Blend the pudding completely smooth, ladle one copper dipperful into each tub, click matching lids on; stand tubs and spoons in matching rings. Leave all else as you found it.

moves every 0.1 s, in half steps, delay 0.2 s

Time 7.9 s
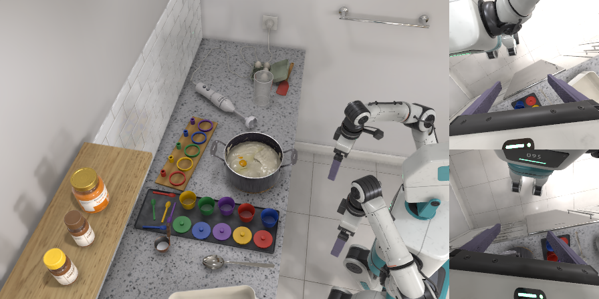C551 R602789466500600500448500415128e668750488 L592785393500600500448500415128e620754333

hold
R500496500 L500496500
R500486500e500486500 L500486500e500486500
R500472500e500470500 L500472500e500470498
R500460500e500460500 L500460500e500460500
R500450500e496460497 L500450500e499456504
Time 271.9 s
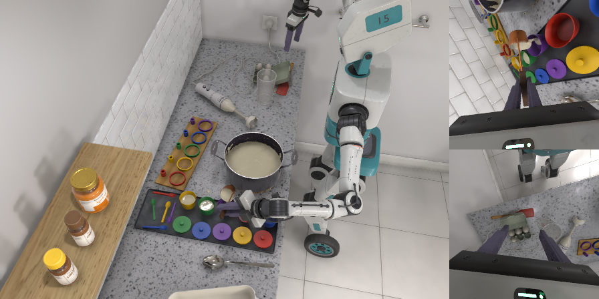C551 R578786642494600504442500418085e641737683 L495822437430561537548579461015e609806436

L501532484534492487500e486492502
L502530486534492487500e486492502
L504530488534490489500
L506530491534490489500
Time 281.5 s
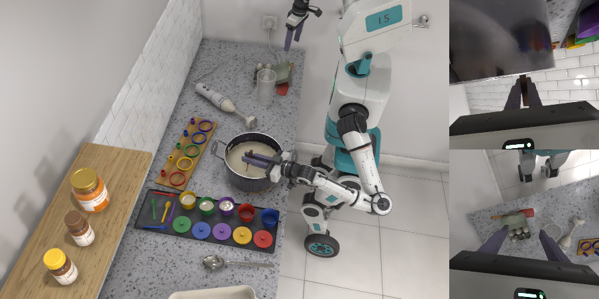C551 R578786642494600504442500418085e641736683 L518817499415521549450500413015e645827448

hold
L500488500
L500470500
L500442500
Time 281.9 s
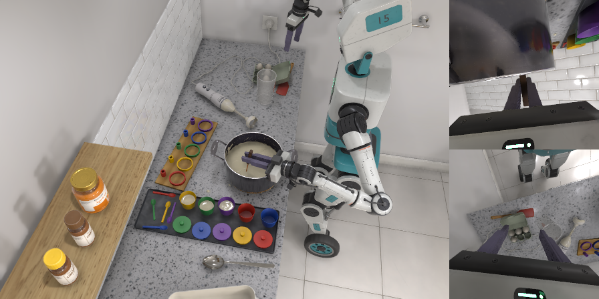C551 R578786642494600504442500418085e641737683 L518817499415521549450500413015e644827448

L500420500
L501406496
L500402486502496502500
L500414462502490502500
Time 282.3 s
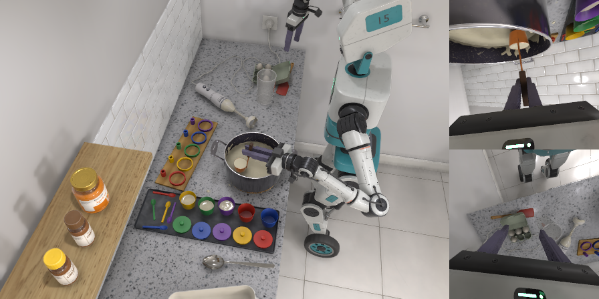C551 R578786642494600504442500418085e641737683 L519801498415522549450500413015e637823443

L500432435500484502500e489484490
L502452415502478502500e507492497
L501470405502474500500
L505492410505472497500
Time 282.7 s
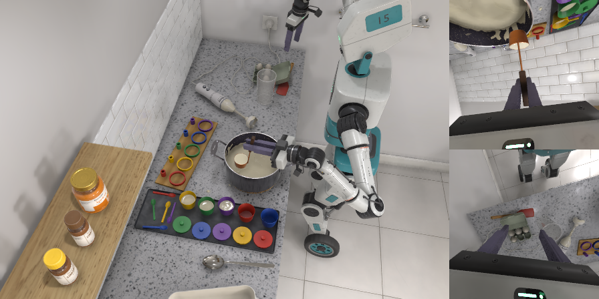C551 R578786642494600504442500418085e641737683 L519785486410521539460501408015e634819441

L509510420509470493500
L513530433512468490500
L514542441514468488500
L515548446514468486500
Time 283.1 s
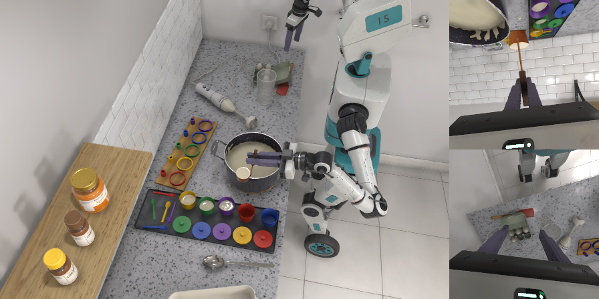C551 R578786642494600504442500418085e641737683 L521787468405524520482508402015e639821443

L517548446514470486500
L513544447516472486500e519500507
L506538452521476485500e508492499
L497532459525482484500
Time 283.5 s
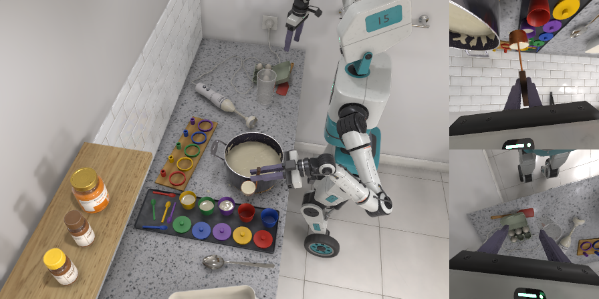C551 R578786642494600504442500418085e641737683 L524797456406533501506520402015e644823445

L490526462529488482500
L485522465531492483500
L483520465531494485500
L483518467533494485500
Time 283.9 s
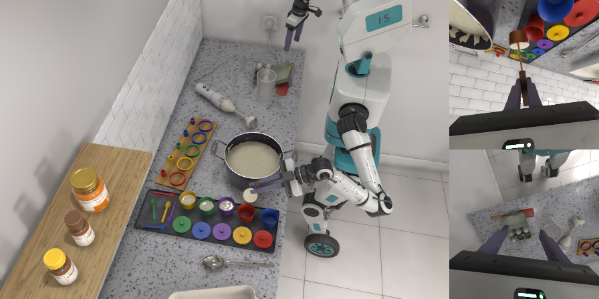C551 R578786642494600504442500418085e641736683 L522804447411545500519538410015e641820443

L485520467533492483500
L487522469533492483500
L489524470533492485500
L491526470533492487500
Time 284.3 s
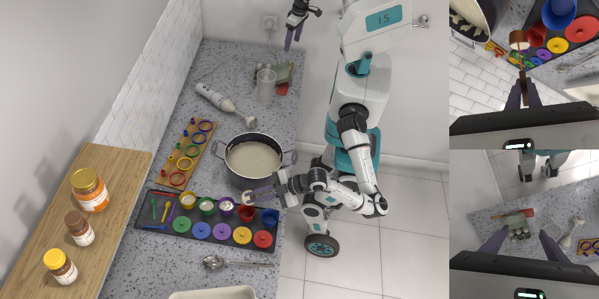C551 R578786642494600504442500418085e641736683 L518808440417555509529556423015e634816439

L490526472533494487500e481486491
L492528474535494485500e481484491
L494530475535494485500e481488493
L496530475534492487500e483492495
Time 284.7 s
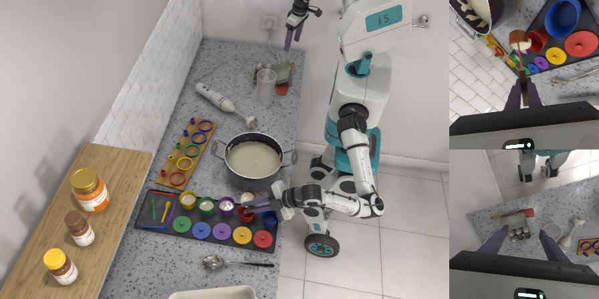C551 R578786642494600504442500418085e641737683 L516814434423560520540570441015e630813438

L498530477534492487500e483492495
L497532481534494487500
L497532481534494487500
L499532482534492489500
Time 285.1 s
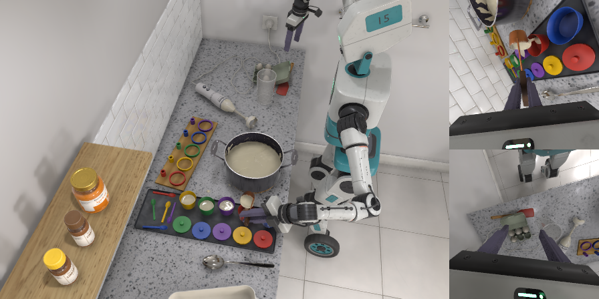C551 R578786642494600504442500418085e641737683 L515821429428561533549579463015e626812437

L501532484534492489500
L502532486534494489500
L502530488534494489500
L504530490536494490500
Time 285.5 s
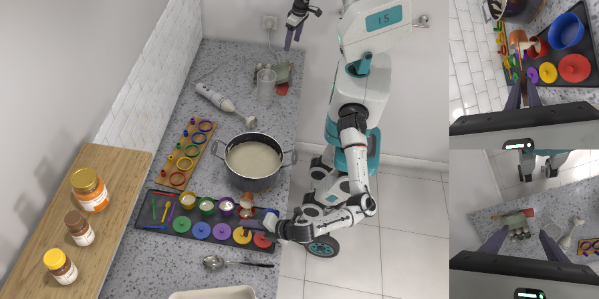C551 R578786642494600504442500418085e641737683 L515829426431557545558581487015e622811436

L505530493536494490500
L505526495532494491500
L503522496528494492500
L502518498521496495500
